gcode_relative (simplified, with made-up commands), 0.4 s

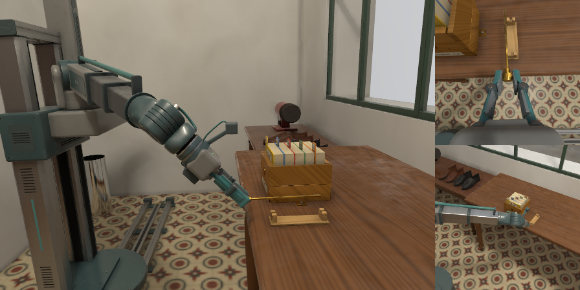R 627 -583 838, 68 1 -74, 1 -100 0, 19. Camera 596 -1184 1090, -2 97 -22, 100 1 -5

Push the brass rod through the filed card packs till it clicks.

G91 G1 X-76.9 Y43.8 Z4.0 A0.0 B0.0 C0.0 S0.0
